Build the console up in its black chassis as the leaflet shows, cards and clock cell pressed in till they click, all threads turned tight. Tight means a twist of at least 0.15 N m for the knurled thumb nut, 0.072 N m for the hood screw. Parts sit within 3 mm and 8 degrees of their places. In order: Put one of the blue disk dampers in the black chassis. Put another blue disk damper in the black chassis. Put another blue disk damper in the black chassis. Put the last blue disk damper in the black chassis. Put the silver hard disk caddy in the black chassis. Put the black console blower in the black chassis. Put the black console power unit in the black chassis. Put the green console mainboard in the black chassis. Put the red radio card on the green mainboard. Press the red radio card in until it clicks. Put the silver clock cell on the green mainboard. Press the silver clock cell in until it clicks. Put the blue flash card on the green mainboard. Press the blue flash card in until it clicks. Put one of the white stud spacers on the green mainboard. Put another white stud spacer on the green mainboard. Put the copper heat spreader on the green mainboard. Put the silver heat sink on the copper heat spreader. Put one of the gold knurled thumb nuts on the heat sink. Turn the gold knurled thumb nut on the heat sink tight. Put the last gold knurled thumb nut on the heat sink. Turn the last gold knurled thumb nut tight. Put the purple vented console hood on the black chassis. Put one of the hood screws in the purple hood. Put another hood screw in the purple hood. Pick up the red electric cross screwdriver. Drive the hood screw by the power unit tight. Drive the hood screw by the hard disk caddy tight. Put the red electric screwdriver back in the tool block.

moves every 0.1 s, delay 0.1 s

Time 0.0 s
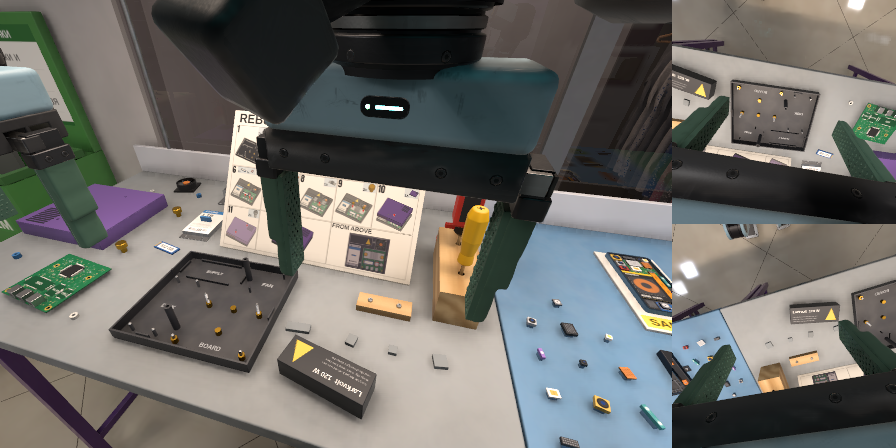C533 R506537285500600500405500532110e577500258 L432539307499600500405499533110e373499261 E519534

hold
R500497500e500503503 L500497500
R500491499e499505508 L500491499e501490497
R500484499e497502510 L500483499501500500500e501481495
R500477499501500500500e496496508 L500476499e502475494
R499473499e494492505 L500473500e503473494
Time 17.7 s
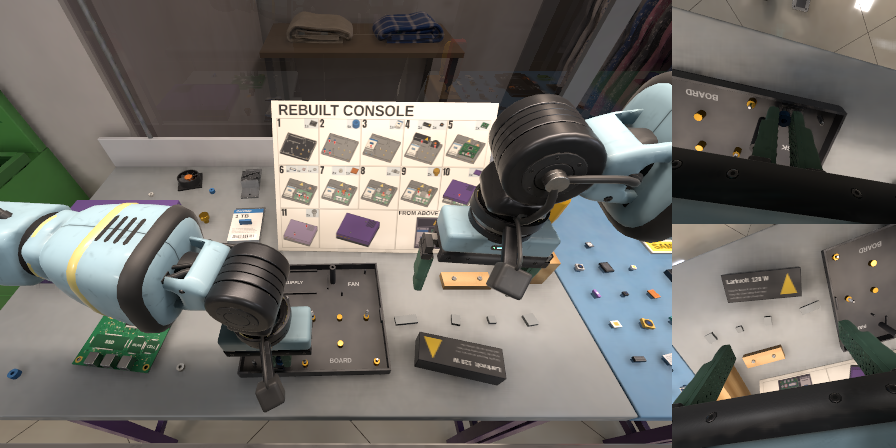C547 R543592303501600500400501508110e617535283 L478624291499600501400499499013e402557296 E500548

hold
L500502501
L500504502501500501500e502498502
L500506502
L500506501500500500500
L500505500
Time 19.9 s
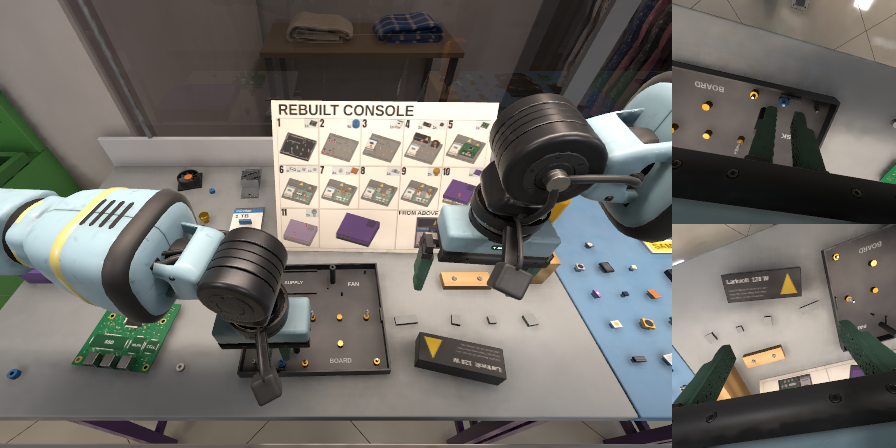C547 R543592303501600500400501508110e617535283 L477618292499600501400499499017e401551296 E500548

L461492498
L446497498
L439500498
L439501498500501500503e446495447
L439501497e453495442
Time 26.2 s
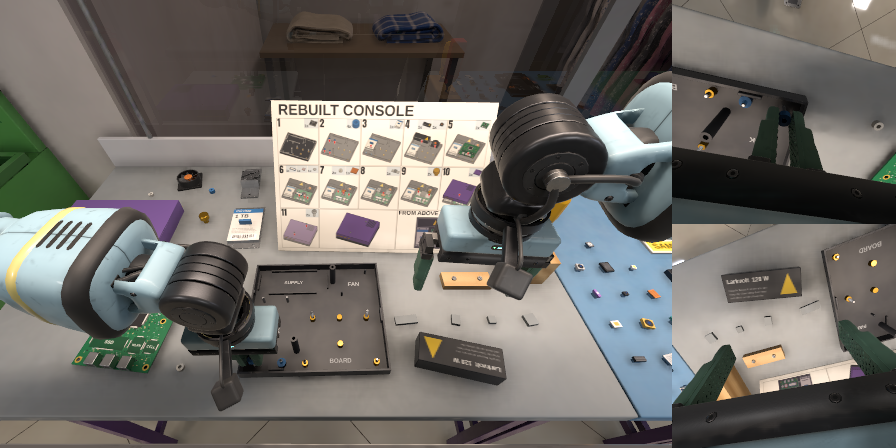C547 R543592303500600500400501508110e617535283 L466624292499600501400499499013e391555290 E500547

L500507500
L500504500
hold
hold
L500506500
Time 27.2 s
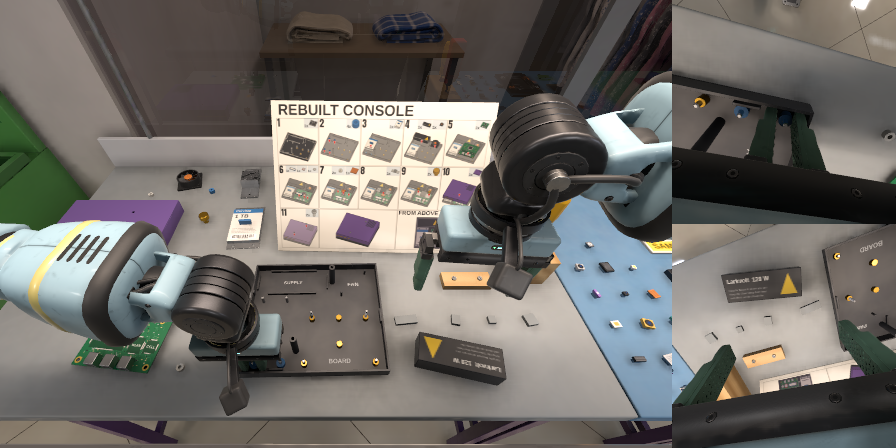C547 R543592303500600500400501508110e617535283 L466630292498600501400498499017e392558290 E500548

L500490500
L500480501
L498469504
L495464511500502500503e494475499
L488473526500506500500
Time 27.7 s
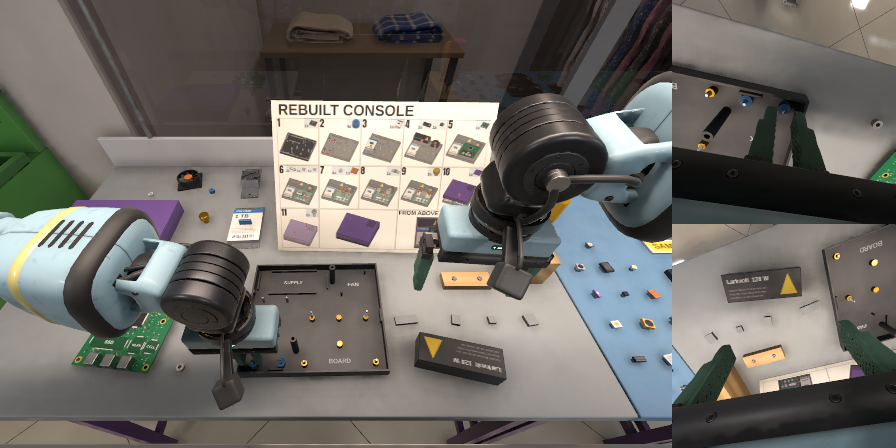C547 R543592303500600500400501508110e617535283 L466622292498600501400498499017e391554290 E500548

L481488541500510500500
L476497552500512500500
L475499556500512500504
L474500557500512500500e497496498
L474500557500513500500e501496501
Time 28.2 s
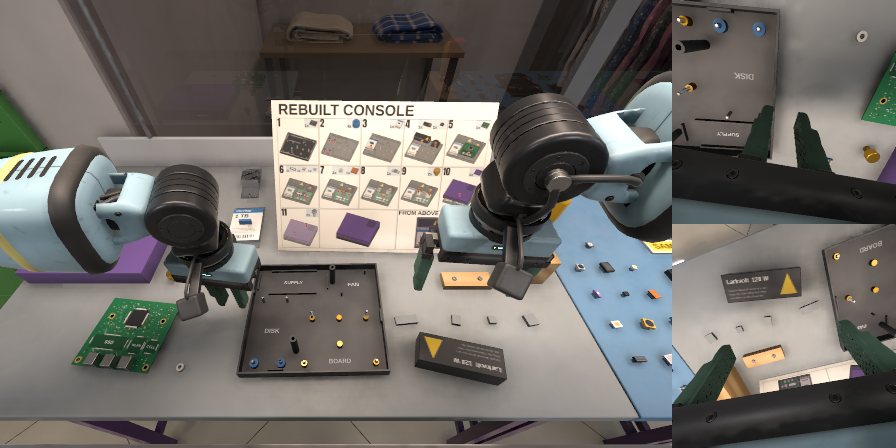C547 R543591303501600500400501508110e618535283 L456614314498600500401498517024e386548287 E500548

L474500557501514500500e506498505
L474500557501514500505e511500508
L474501557501513500500e514501510
L475500555501512500500
L479501546501511501500
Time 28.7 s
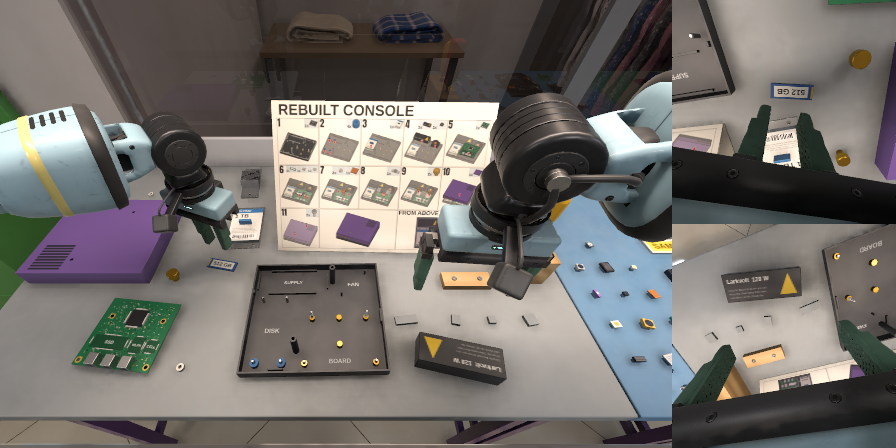C547 R543591303501600500400501508110e617535283 L443614342499600499407499538029e390547290 E500548

L485501535501508501500
L492506520501505501500
L497511507
L500508501
hold
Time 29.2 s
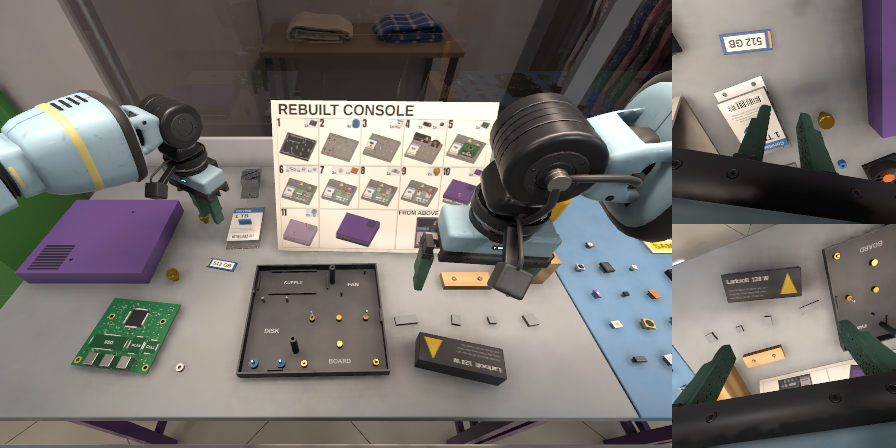C547 R543591303501600500400501508110e617535283 L434615360498600499414499551029e397549294 E500547

L501500500500500500500
hold
B501500500
B508503500
B520509500
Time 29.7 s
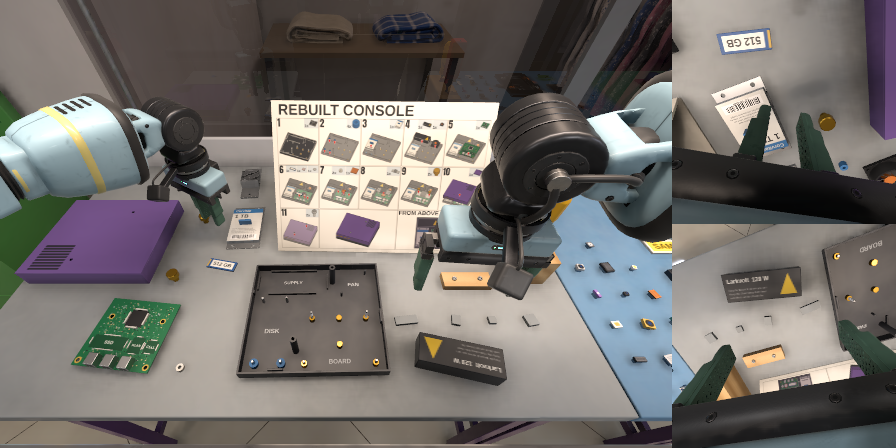C547 R543591303500600500400501508110e617535283 L434616360498600500414499551029e397550294 E500548

B535515500
B546519500
B552521500
B552521500
B548519500
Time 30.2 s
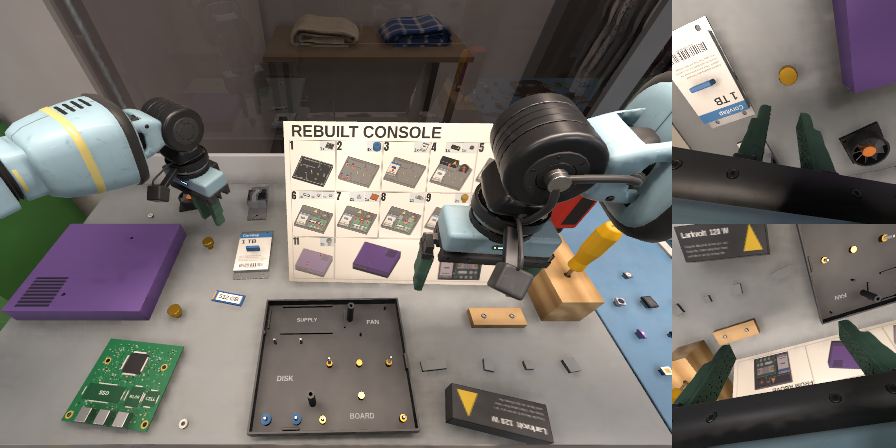C547 R543591303501600499400501508110e619535280 L434617360498600500414499551029e398550291 E500548

B539516500
B527511500
B512505500
hold
hold
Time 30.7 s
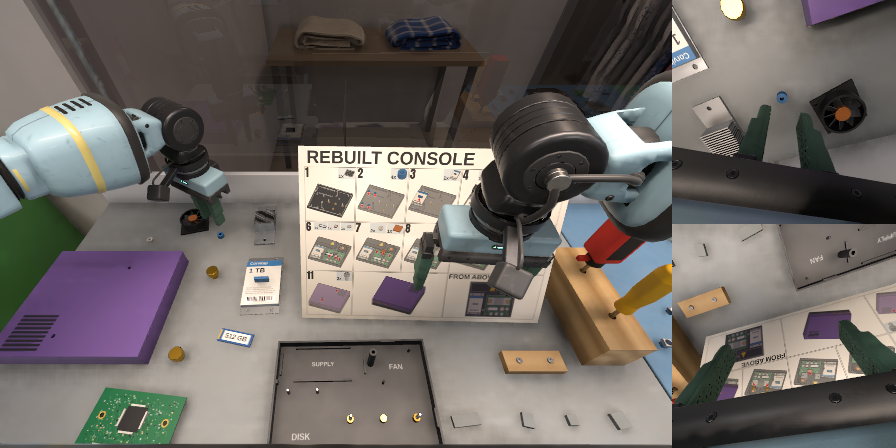C548 R543591303501600499400501508110e618535282 L435617360498600499414499551029e398550293 E500548

hold
hold
hold
hold
hold
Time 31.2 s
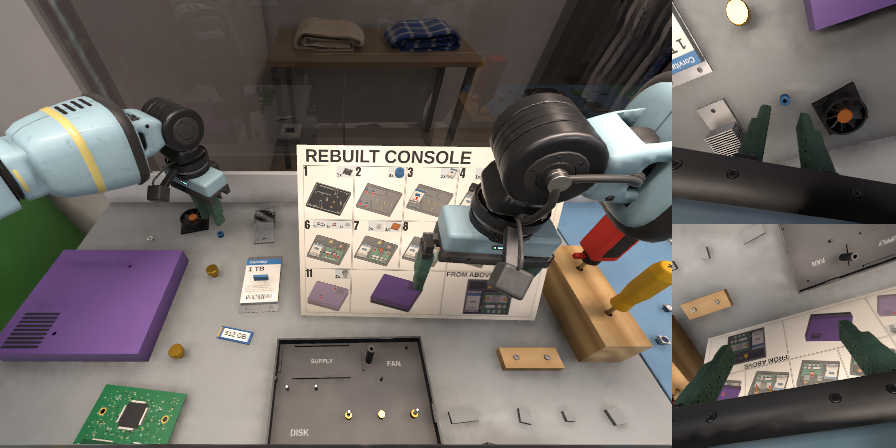C547 R543591303501600499400501508110e618535283 L435617360498600499414499551029e397550294 E500548

hold
hold
L500507501
L500513501
L500516501
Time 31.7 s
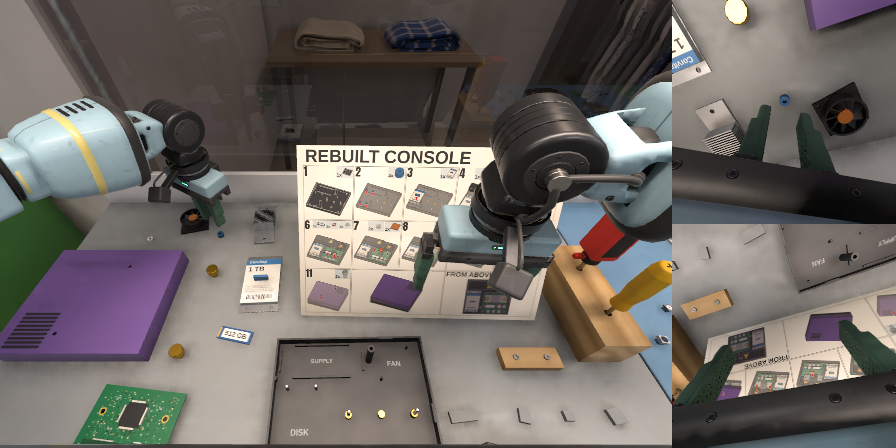C547 R543591303501600500400501508110e618535283 L435619360498600500414499551029e397550294 E500547

L499513502
L499508501
L500503500
hold
hold
L500507500
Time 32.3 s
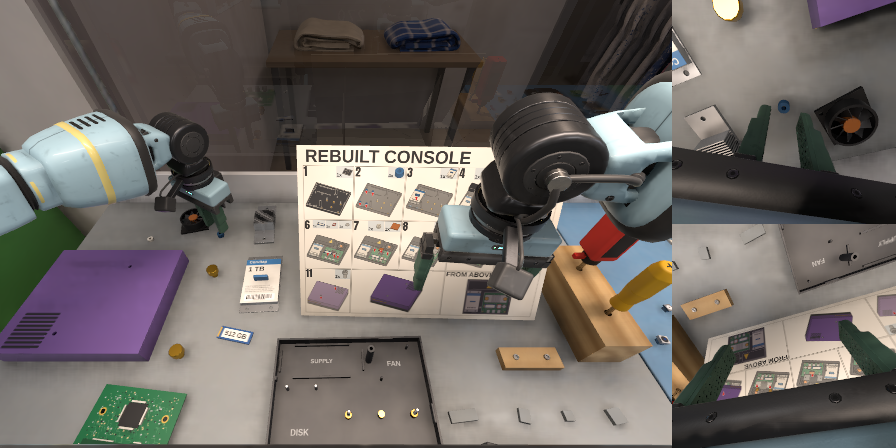C547 R543591303501600500400501508110e617535283 L434623361498600500414499551029e398553294 E500547

L500513500
L500516500
L500515500
L500509500
hold
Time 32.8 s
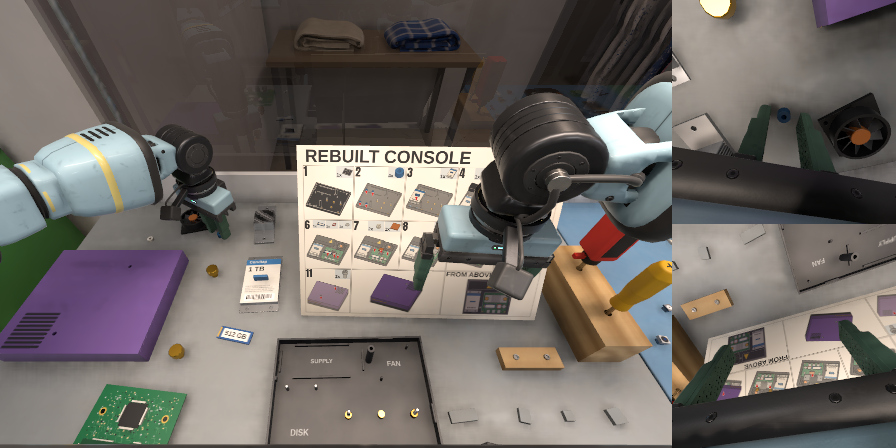C547 R543591303501600500400501508110e617535283 L434629360498600499414499551029e400557295 E500547

L500500500
L500500500500500500471
hold
hold
hold
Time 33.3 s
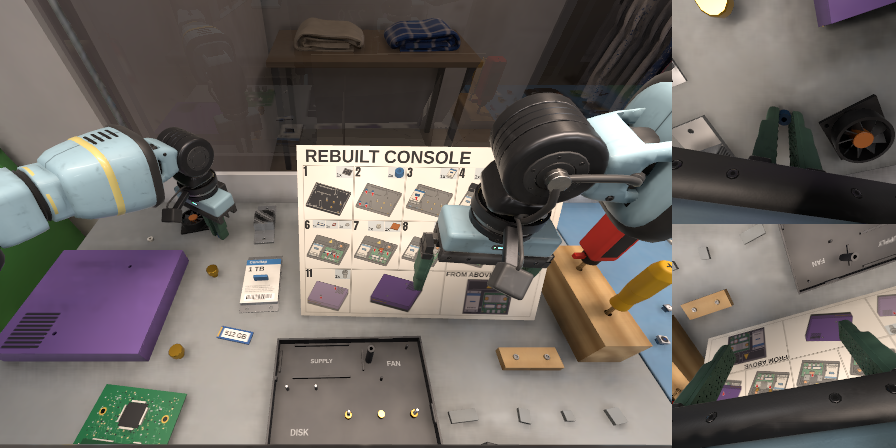C547 R543591303501600500400501508110e617535283 L434630361498600500414499551012e400557295 E500547

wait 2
L500492500
L500482499
L501473498
L504470494500501500500e493482498
L511479483500505500500e489485495
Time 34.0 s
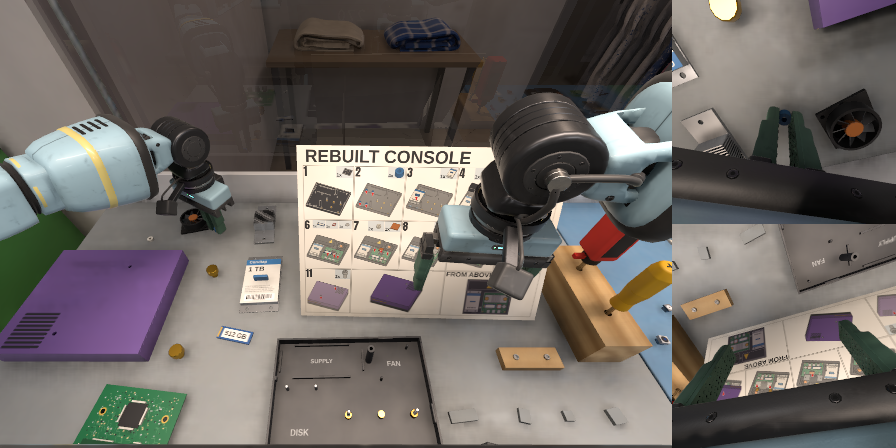C547 R543591303501600500400501508110e618535283 L434623360498600500414498551012e398554294 E500548

L518491470499509500500e486492492
L524499458499511500500e485498491
L527499453500513500500e486498491
L529500449499514500500e489499493
L530501449499514500500e494499496
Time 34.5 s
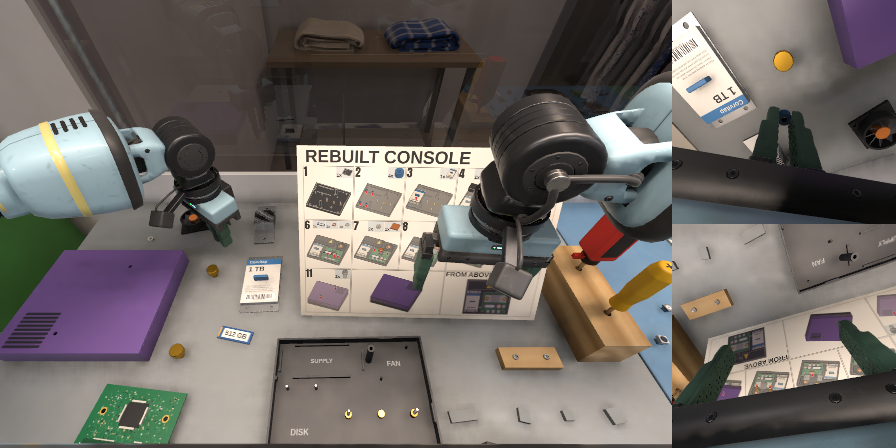C547 R543592303500600500400500508110e618535283 L445618344498600501424498565012e391549290 E500548

L531501449499514500500e498500499
L531499450499514499500e502500501
L530500449499514500500e505501504
L530500450500514500500e510501507
L530501449499514500500
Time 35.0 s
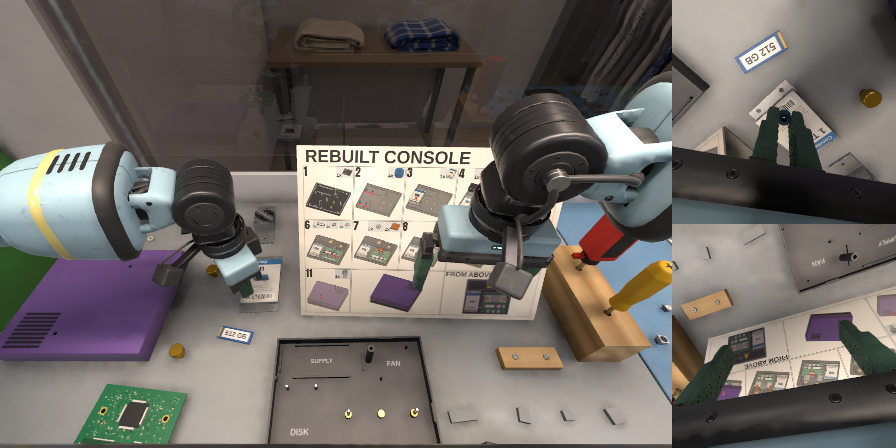C547 R543591303500600500400501508110e618535283 L461618316498600501443498582012e390549290 E500547

L530499450499514500500
L529500450499514500500
L528501453500513500500
L522503463500510499500e525504511
L515507475499507499500
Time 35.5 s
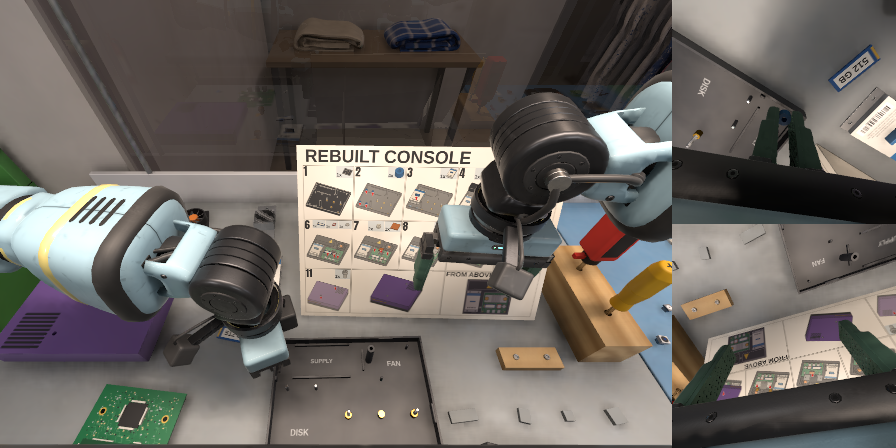C547 R543591303501600500400501508110e617535283 L477618290498600502466498594012e402552296 E500547

L508512487499504500500
L503516495
L500511500
hold
hold
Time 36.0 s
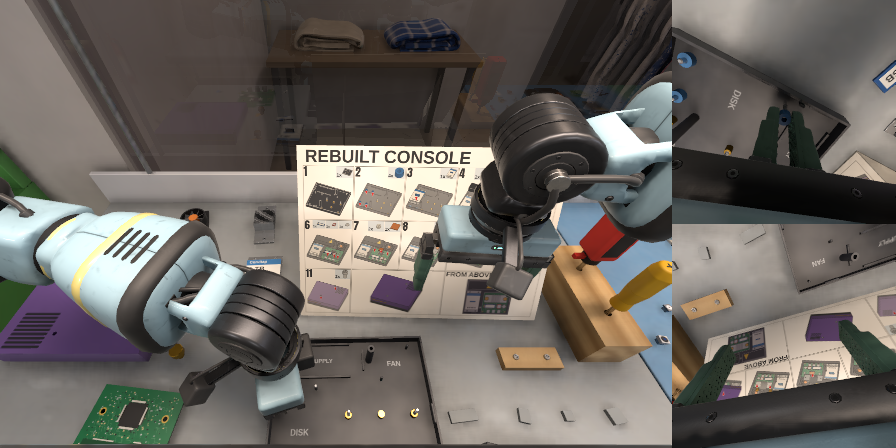C547 R543591303501600499400501508110e617535283 L481624283498600501473498596012e408556298 E500548

hold
L500502500
L500505500
L500507500
L499507500
hold
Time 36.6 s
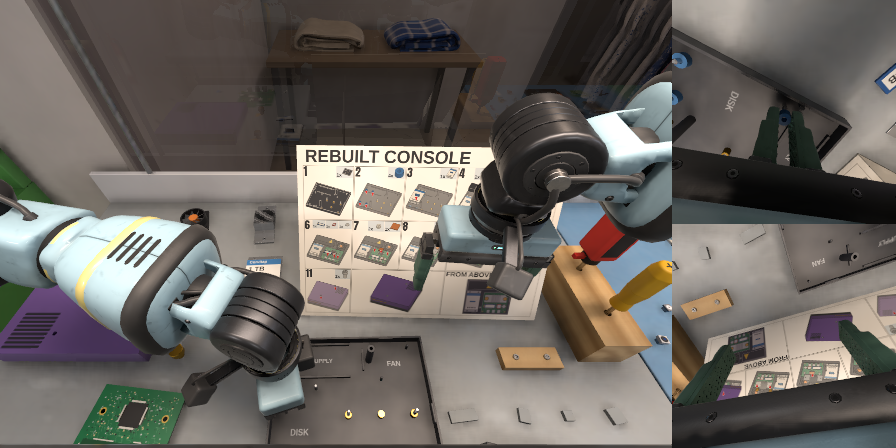C547 R543591303501600500400501508110e617535283 L481625283498600501473498596012e408557298 E500547

L500502500
hold
L500500500
L500500500
L500505500
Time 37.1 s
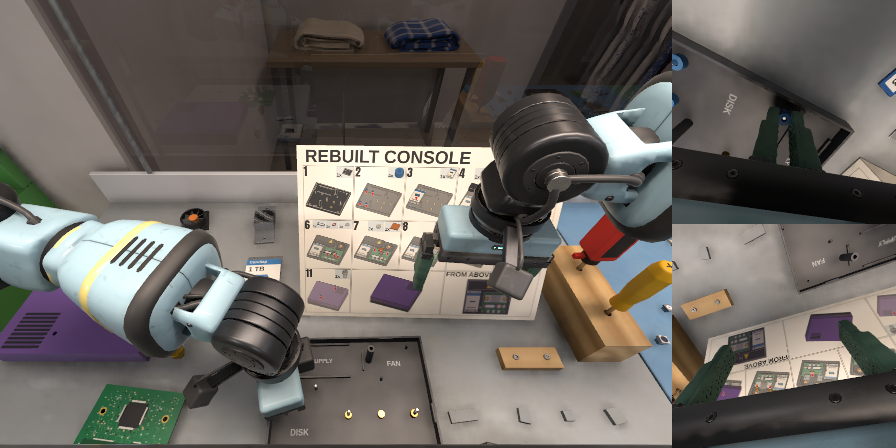C547 R543591303501600500400501508110e617535283 L481627283498600501473498596012e408558298 E500547

L500510500500500500510
L500508500500500500505
hold
hold
L500499500
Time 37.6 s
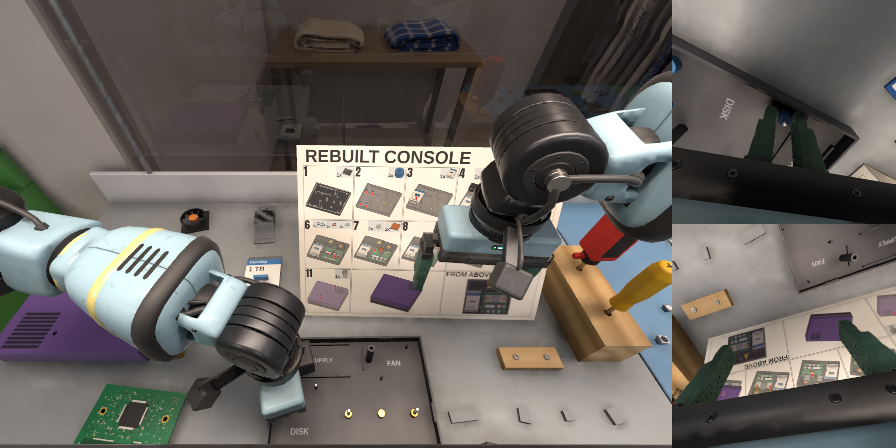C547 R543591303501600500400501508110e618535283 L481629283498600501473498596017e408559298 E500547

L500491500
L500481500
L497465501
L492453502e489468499
L478452504e473465491
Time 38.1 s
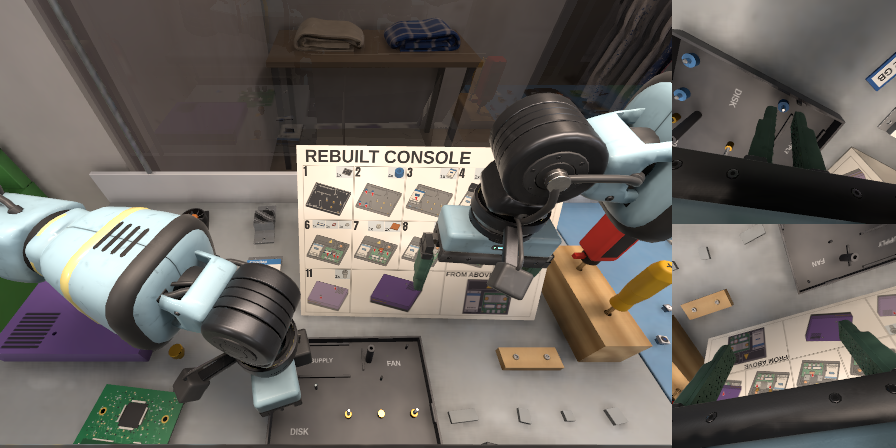C547 R543591303500600500400501508110e617535283 L480618283498600501473498596017e407555298 E500548

L463459507
L450475510
L444489511
L442497512
L445499512
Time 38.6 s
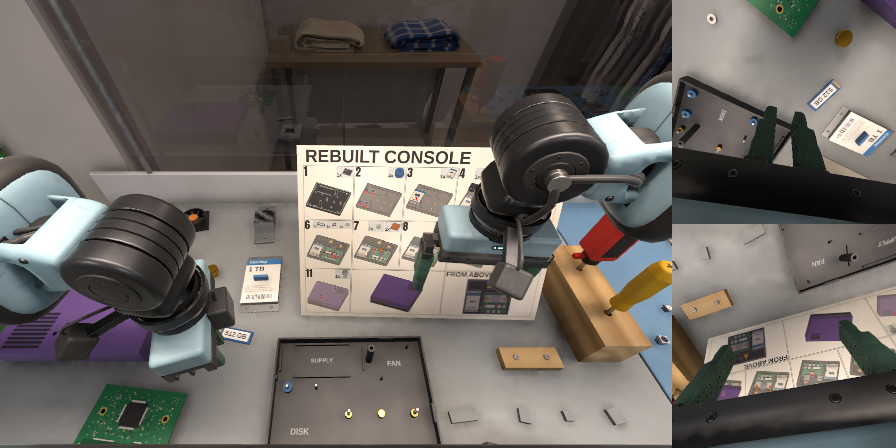C547 R543591303500600500400500508110e618535283 L457603288499600501473499596017e384543285 E500548

L455501509
L467502506e477499469
L483506504e488499484
L495509502
L499508500
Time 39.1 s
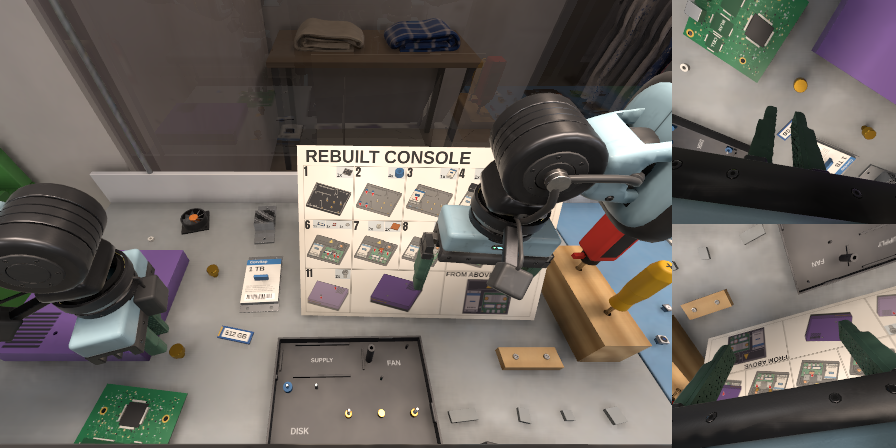C547 R543592303500600500400501508110e618535283 L439605291498600500473499596017e367543266 E500547

L500503500
hold
hold
B500498500
B499491500
B499483500
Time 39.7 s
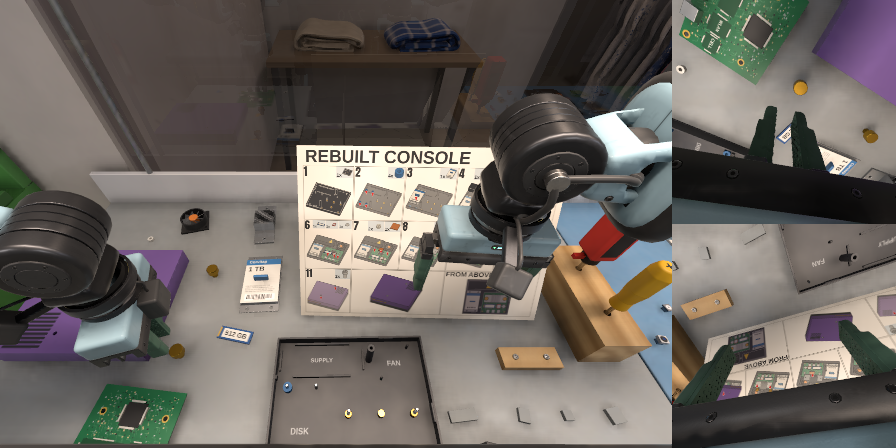C547 R543592303501600500400501508110e618535283 L439606291498600500473499596017e367544266 E500547

B499476500
B498472500
B498472500
B499477500
B499485500
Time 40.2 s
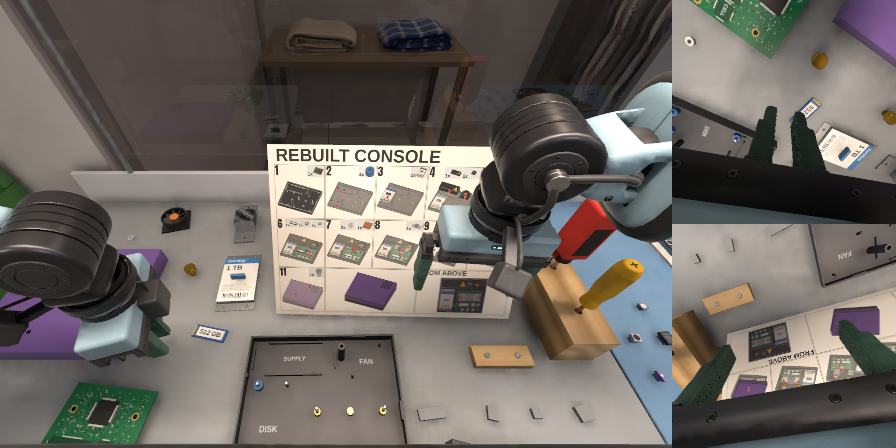C547 R543592303500600500400500508110e617535283 L438606291498600500473499596017e366544266 E500548

hold
hold
hold
hold
hold
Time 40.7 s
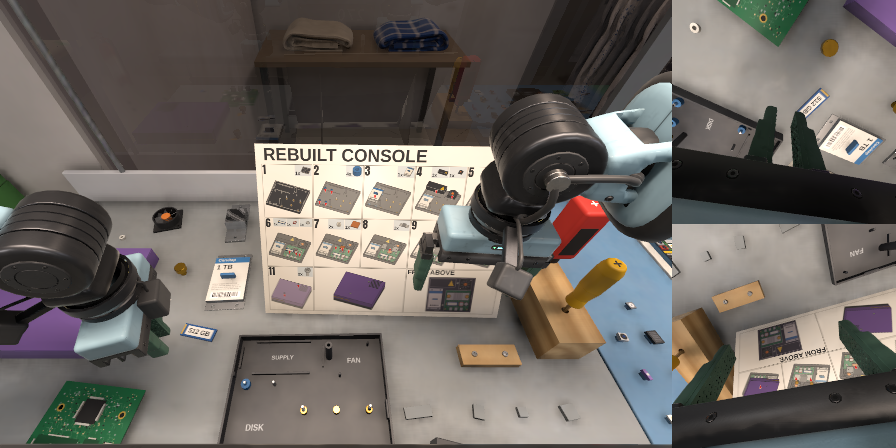C547 R543591303501600500400501508110e618535283 L439606291498600500473499596017e367544266 E500547

hold
hold
hold
R500490500
R500478500
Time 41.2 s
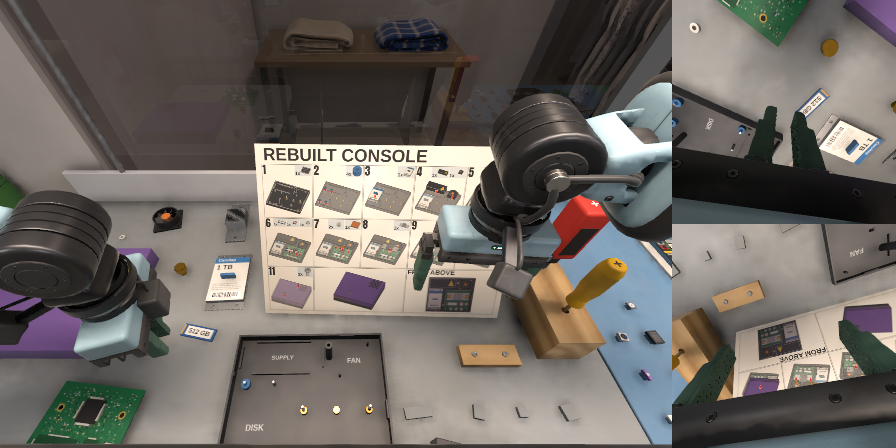C547 R543592303501600500400501508110e618535283 L438606291498600500473499596017e367544266 E500547

R501460501500501500500
R502448504500503500492
R509449514502512502500e505477490
R519459526503523505486e511484485
R528476539504533507500e515496484
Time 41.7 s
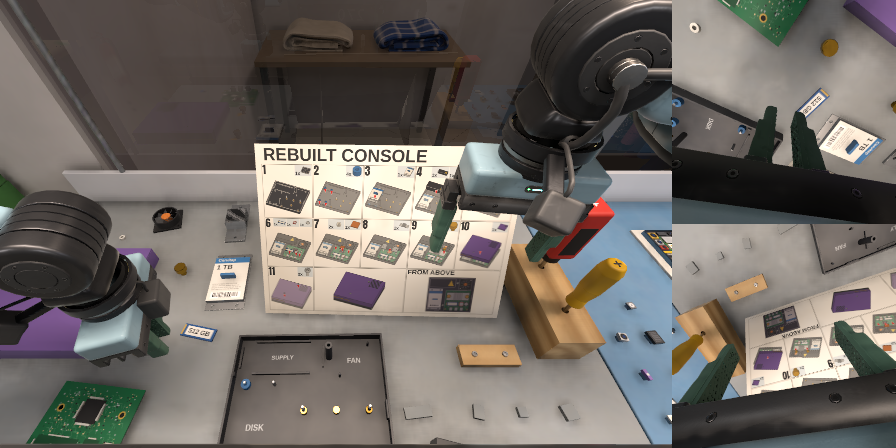C547 R544573305500600500401500512102e618526281 L438606291498600500473499596017e367544266 E500547

R533491547504540509489e517504484
R536499551503543510500
R537500551503543511488
R536500551502543512500
R536501551501543514489
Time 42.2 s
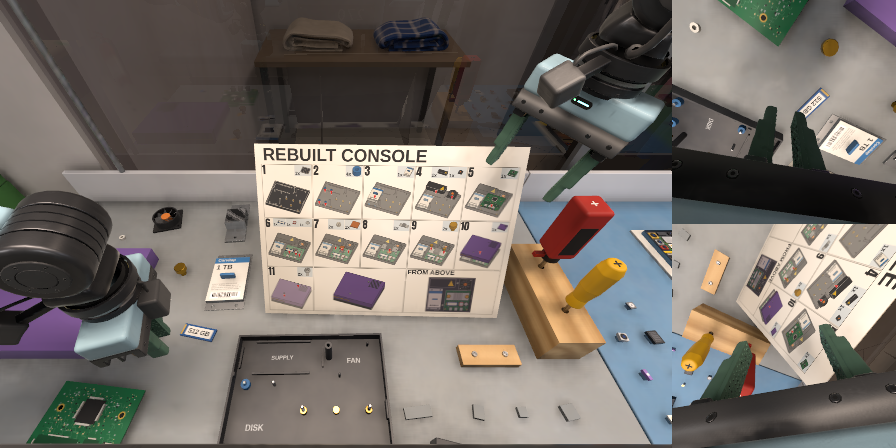C547 R560564328488599510432484571072e625528274 L438606291498600500473499596017e367544266 E500548

R535505551499542515500
R536513551498542516488e500508502
R535530551498541517500
R536546551497541518489
R535558550495539518500
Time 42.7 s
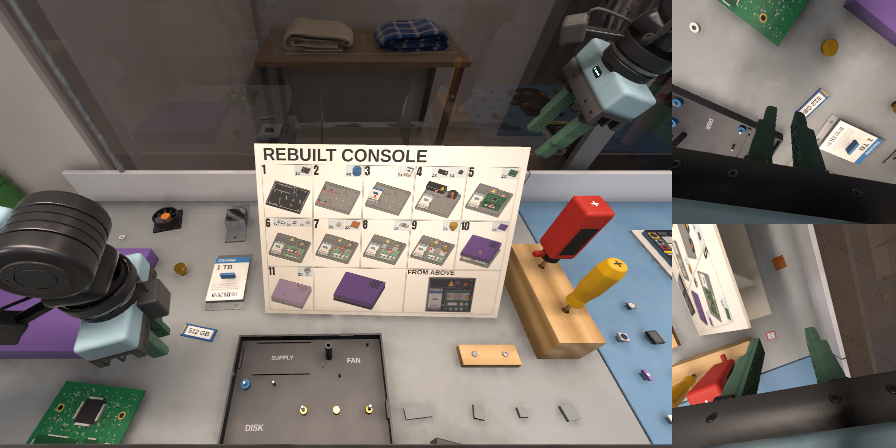C547 R581570357473593525517479596045e626533274 L438606291498600500473499596017e367544266 E500548

R533562547495536518496
R524564535496527514500
R515565522498517509500
R506564510499508504500
R501561503
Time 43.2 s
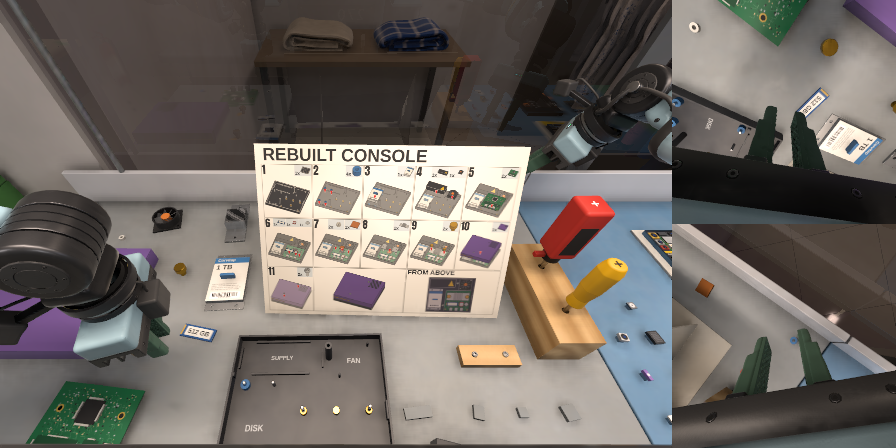C547 R596602378464587534569500573030e619549282 L438606291498600500473499596017e367544266 E500548

R499547501
R499531500
R499515500
hold
hold
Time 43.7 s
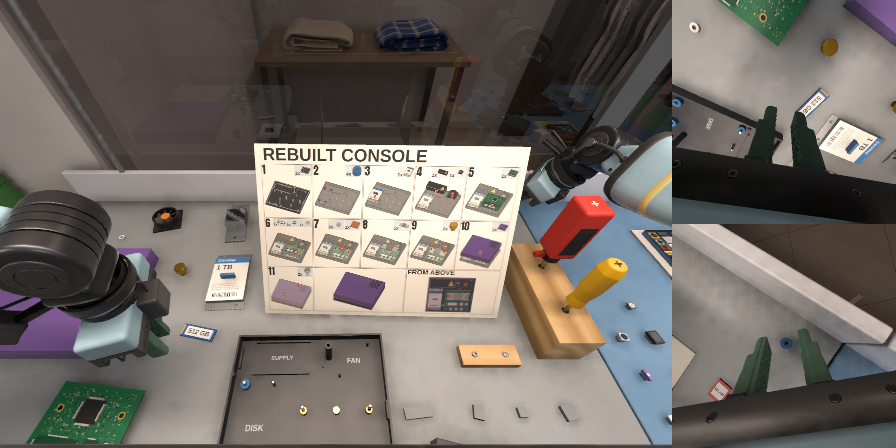C547 R596623379464587535570501571030e615560284 L438606291498600500473499596017e367544266 E500548

hold
R500507499
R500513499
R499517499
R499515500
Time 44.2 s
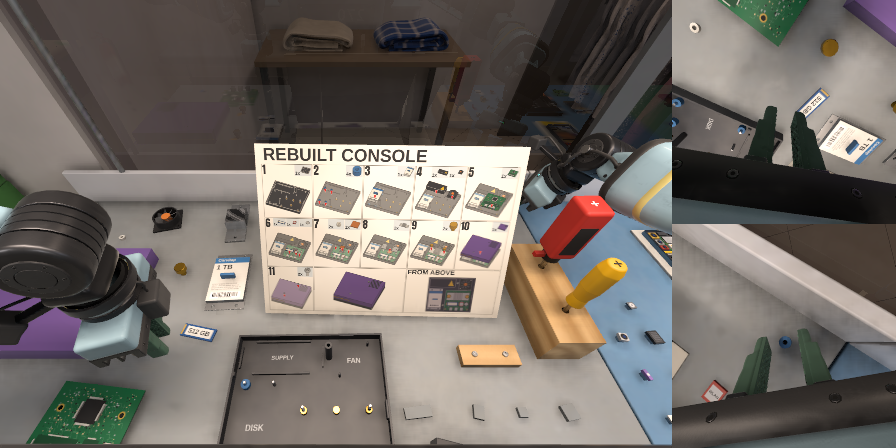C547 R596627379464587535570501571030e614561284 L438606291498600500473499596017e367544266 E500547

R500509500
R500503500
hold
R500501500500501500470
hold
hold
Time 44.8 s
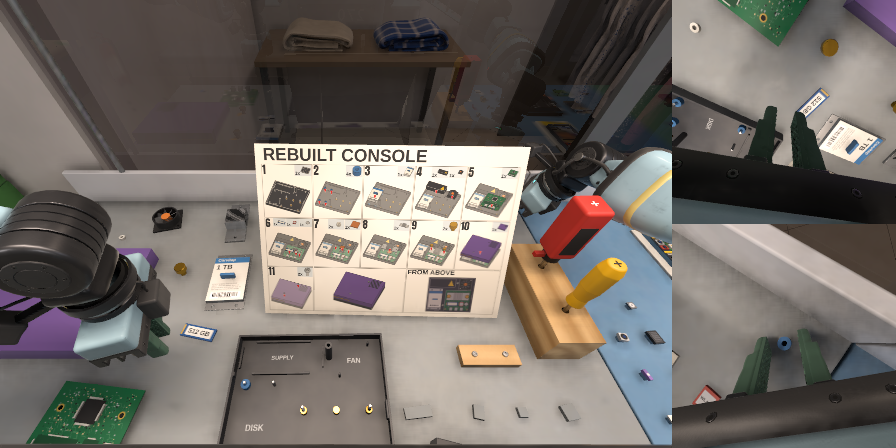C547 R596630379464587535571501571030e613563285 L438606291498600500473499596017e367544266 E500547

hold
R500500500
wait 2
R500491500
R500479500
R500462500e510477497
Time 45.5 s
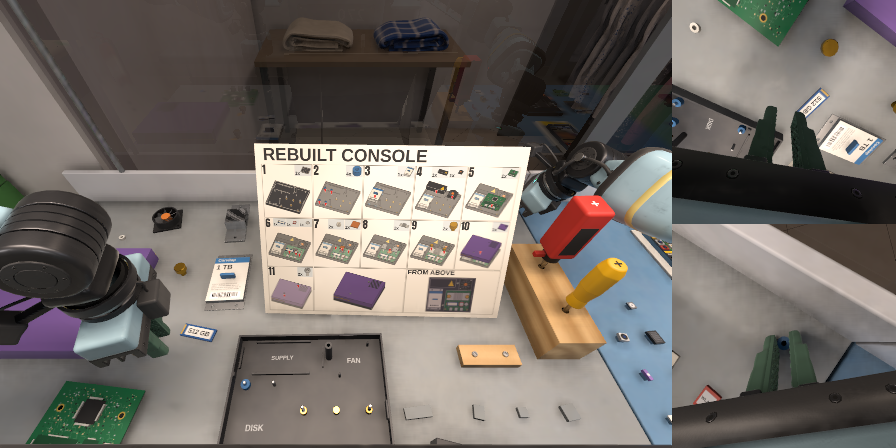C547 R596630379464587535571501571013e614563284 L438606291498600500473499596017e367544266 E500547

R499449500
R500440500
R499440499
R494439495
R486439489
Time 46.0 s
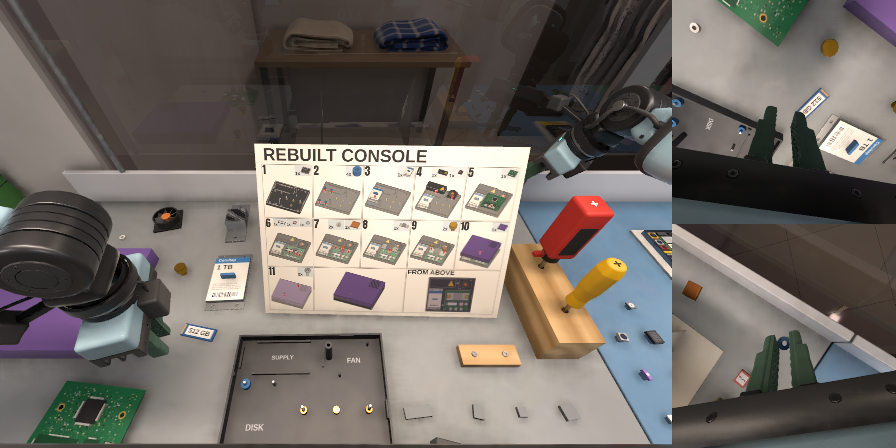C547 R596602379465587535571500570013e619549282 L438606291498600500473499596017e367544266 E500547

R473438479500499500500
R461441470
R454447464e511475485
R452456462e507479489
R451473462e505485491
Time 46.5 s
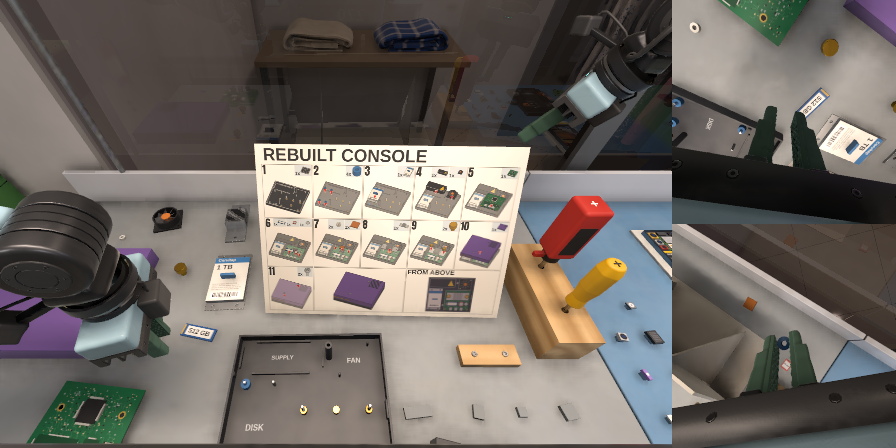C547 R583573368465587536571499571013e626535275 L438606291498600500473499596017e367544266 E500547

R451489462
R451497462499499501500
R452500462
R451500462
R451500462e492491507
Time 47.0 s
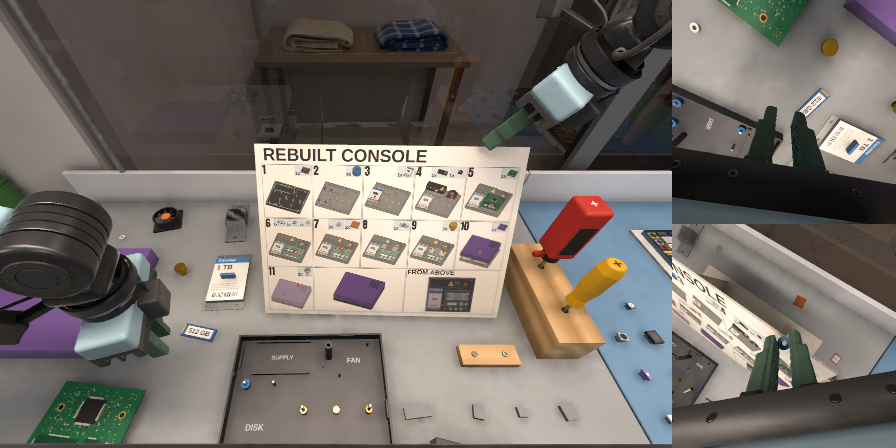C547 R554563345465587535570500571013e627530272 L438606291498600500473499596017e367544266 E500547

R452500462e489487509
R452500462
R452501462
R452500463
R452500462
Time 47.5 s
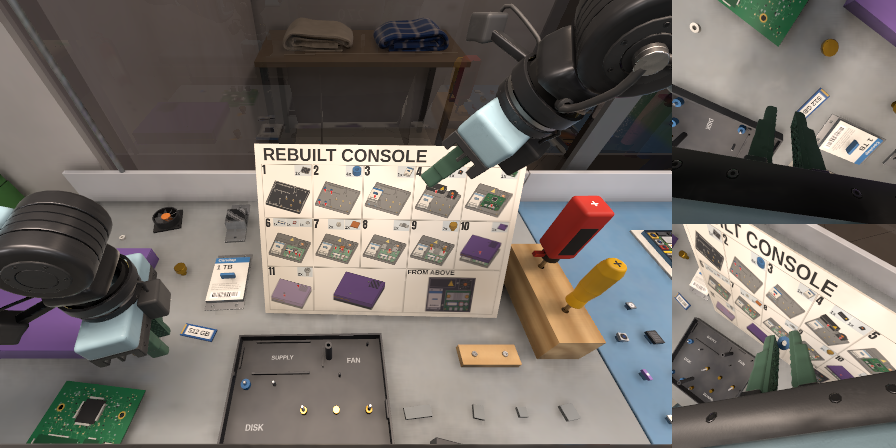C547 R528563325464587535570500571013e620524278 L438606291498600500473499596017e367544266 E500548

R452500462500499500500e464481521
R452500462e460478519
R452500463e455478518
R452500462
R452501462
